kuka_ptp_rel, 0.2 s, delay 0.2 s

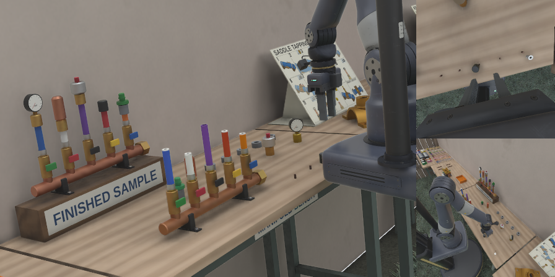R joints 12 21 120 0 40 -27, 343 -59 130, -1 1 -100, 25 -97 -1, 38. Torso joints 507. Base. Camera -971 1297 562, 79 -57 -24, -60 -79 -13

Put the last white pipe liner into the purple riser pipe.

PTP_REL {A1 6.80, A2 4.86, A3 -4.15, A4 -0.05, A5 -0.75, A6 -6.76}
